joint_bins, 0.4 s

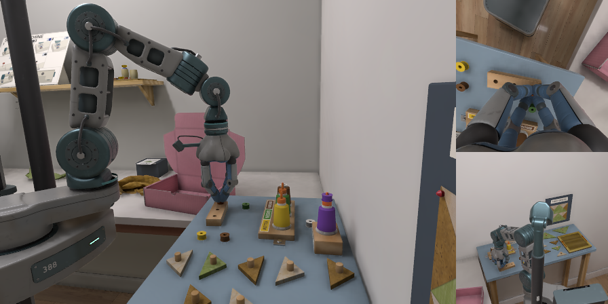R joints -58 26 3 124 0 54 -40, 402 301 43, 0 1 -100, 31 95 1, 0, tips 0 -8 158, 10 0 158, 0 10 158, -9 0 158. Torso joints 522. Base. Camera 715 -367 301, -38 90 -20, 92 38 -5

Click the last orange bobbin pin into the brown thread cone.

128 128 128 128 128 128 128 0 128 131 125 122 128 123 128 121 122 133 128 123 128 128 128 128
